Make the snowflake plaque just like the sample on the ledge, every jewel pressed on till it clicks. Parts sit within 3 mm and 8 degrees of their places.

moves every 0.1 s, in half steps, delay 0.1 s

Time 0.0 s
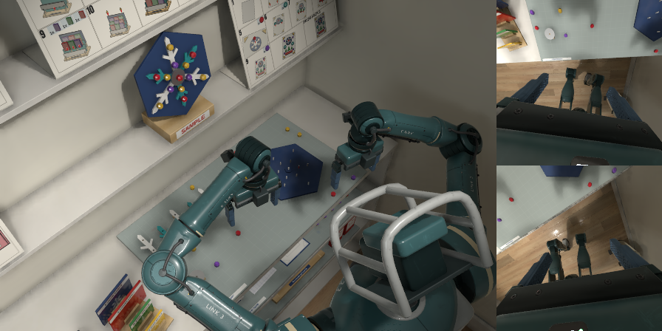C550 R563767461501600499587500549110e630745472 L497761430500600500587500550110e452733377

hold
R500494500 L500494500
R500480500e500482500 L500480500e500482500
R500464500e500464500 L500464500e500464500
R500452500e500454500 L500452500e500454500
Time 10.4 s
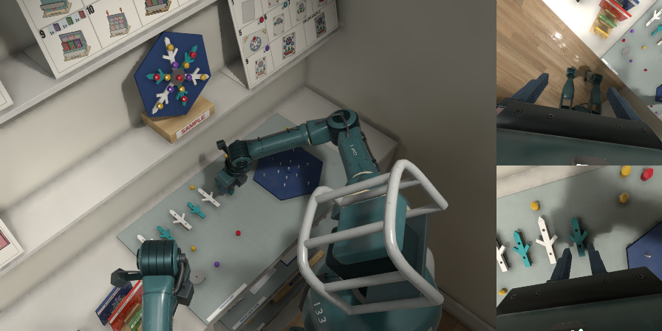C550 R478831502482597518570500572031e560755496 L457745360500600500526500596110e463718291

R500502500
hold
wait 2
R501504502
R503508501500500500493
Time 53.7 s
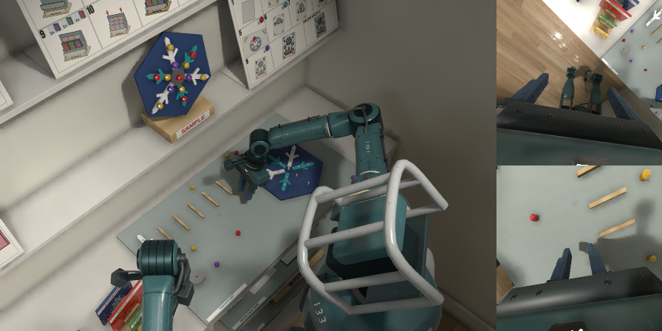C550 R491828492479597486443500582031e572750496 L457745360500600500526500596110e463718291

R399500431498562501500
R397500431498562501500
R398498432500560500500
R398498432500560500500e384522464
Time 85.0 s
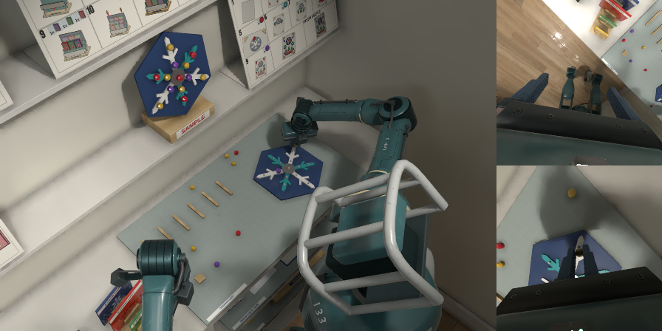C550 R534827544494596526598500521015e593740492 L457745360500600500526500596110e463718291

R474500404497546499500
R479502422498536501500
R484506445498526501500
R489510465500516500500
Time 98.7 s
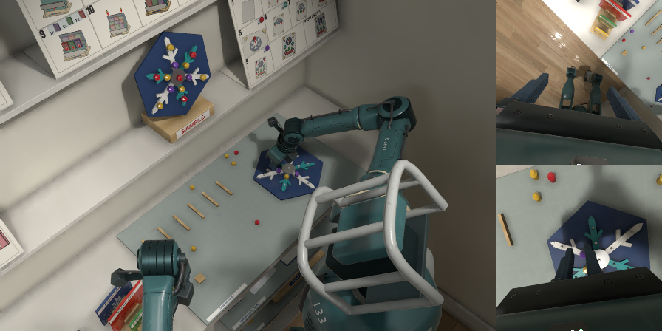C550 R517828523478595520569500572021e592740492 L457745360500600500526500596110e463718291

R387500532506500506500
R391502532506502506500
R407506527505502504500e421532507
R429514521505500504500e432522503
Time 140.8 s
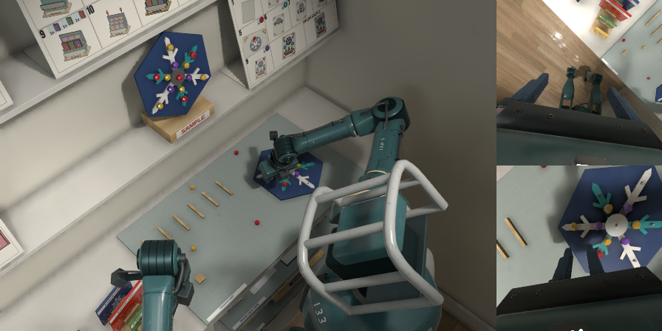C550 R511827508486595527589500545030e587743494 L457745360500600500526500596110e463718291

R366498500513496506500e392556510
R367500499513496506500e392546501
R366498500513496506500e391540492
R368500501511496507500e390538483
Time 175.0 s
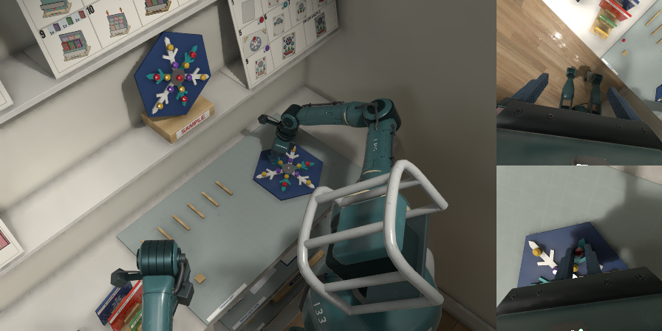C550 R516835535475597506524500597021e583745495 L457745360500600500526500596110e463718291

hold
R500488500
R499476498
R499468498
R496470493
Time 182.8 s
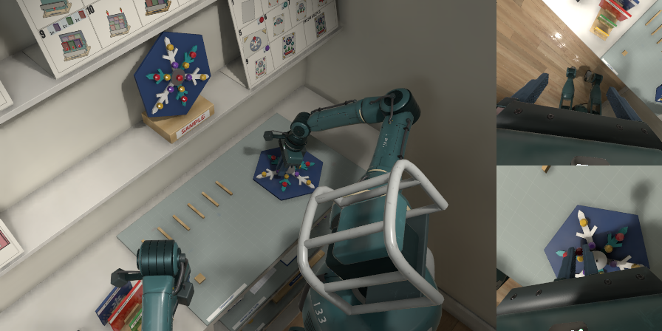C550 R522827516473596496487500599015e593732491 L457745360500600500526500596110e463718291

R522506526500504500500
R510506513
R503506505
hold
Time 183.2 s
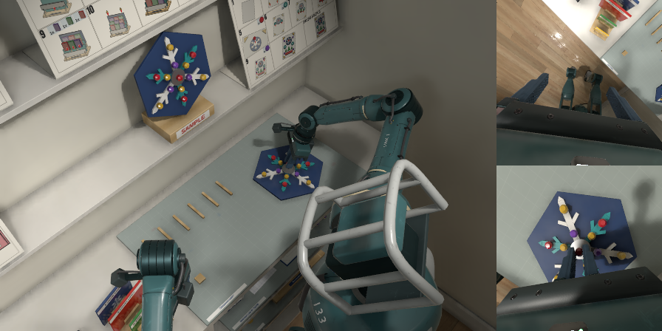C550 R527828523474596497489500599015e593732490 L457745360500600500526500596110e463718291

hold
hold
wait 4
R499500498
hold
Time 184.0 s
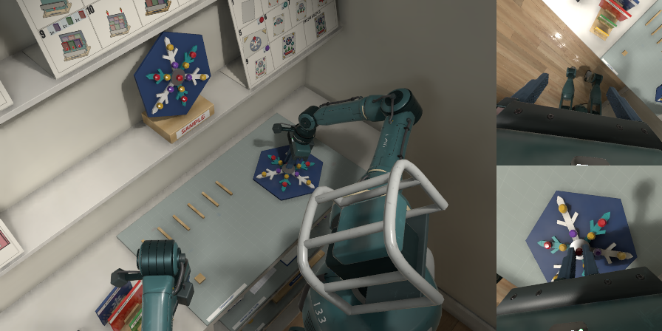C550 R528829523474596497489500599015e593732491 L457745360500600500526500596110e463718291

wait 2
R501502502
R503506501
R502510499
R500510500
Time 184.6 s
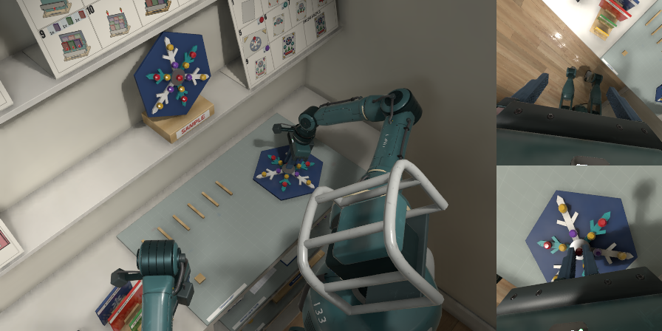C550 R528830523474596497489500599015e593733491 L457745360500600500526500596110e463718291

R500510500
R500510500
R500510500
R500508500
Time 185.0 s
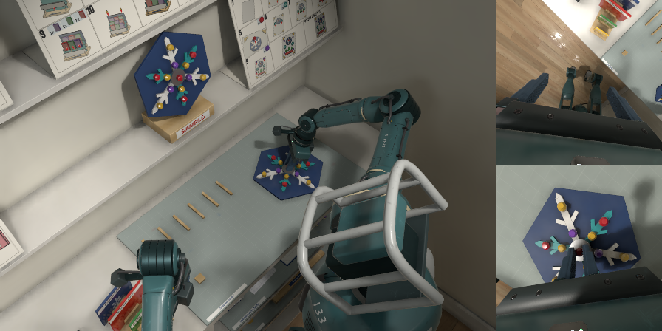C550 R528832523474596497489500599015e592734491 L457745360500600500526500596110e463718291

R500508500
R500510500
hold
R500504500
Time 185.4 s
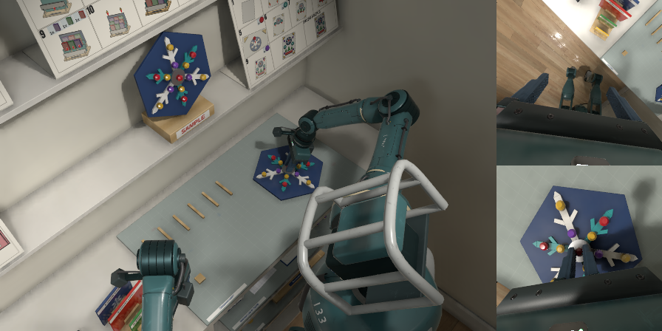C550 R528833523473596497489500599015e592734491 L457745360500600500526500596110e463718291

R500502500
hold
hold
R499502498500500500514
R499502498500500500506
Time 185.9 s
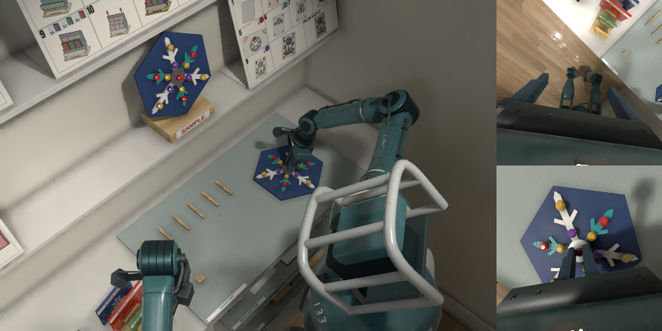C550 R528833523474596497489500599015e592734491 L457745360500600500526500596110e463718291

hold
hold
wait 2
R500488500
R500472500
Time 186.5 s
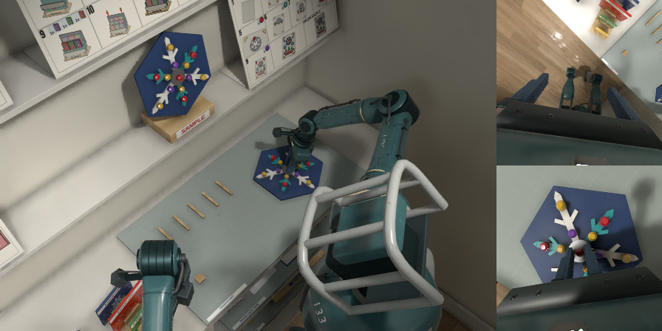C550 R528833523474596497489500599020e592734491 L457745360500600500526500596110e463718291

R501448502
R502430499
R509422492
R518422483500500500540
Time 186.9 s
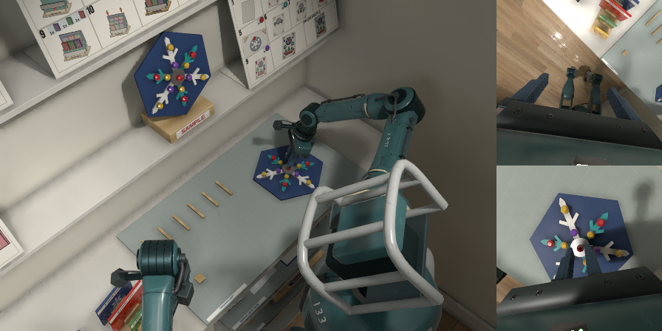C550 R528823523474596497489500599021e595729489 L457745360500600500526500596110e463718291

R529422471500500500540
R538426462500500500540
R543434459499500498540
R543448459499500498540
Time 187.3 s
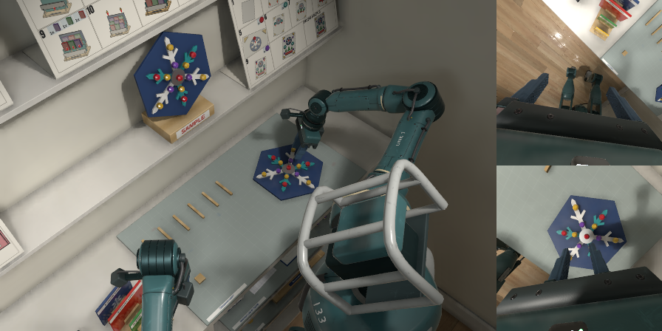C550 R534806517474596498490500599040e604718481 L457745360500600500526500596110e463718291

R537468464498498501540
R528484472498498501540
R516494484499500498540
R508500493499500498534
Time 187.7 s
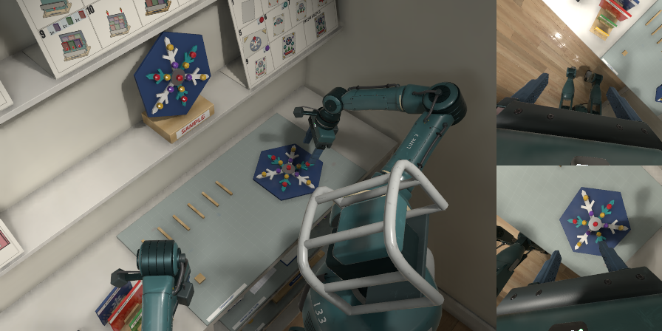C550 R542798510474596497489500599076e611712473 L457745360500600500526500596110e463718291

R503500498500500500500
R502500499
hold
hold
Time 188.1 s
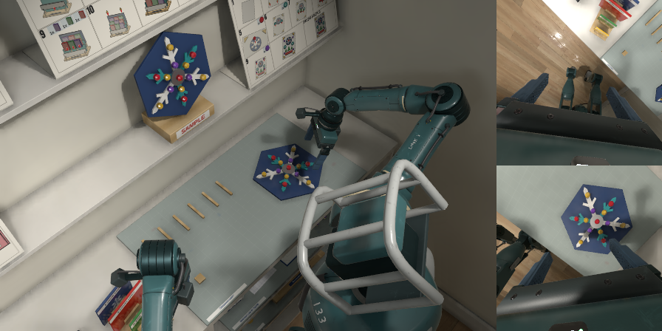C550 R543798509474597497489500599110e612711471 L457745360500600500526500596110e463718291

hold
hold
hold
hold
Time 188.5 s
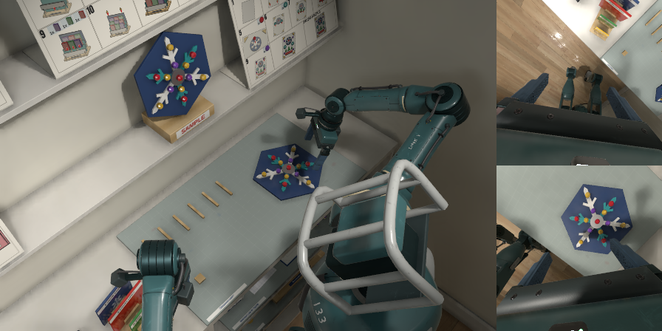C550 R543798509474597497489500599110e612711471 L457745360500600500526500596110e463718291

hold
hold
hold
hold
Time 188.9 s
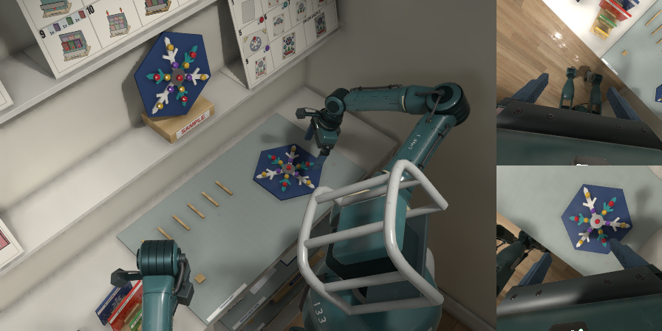C550 R543798509474597497489500599110e612711471 L457745360500600500526500596110e463718291

done
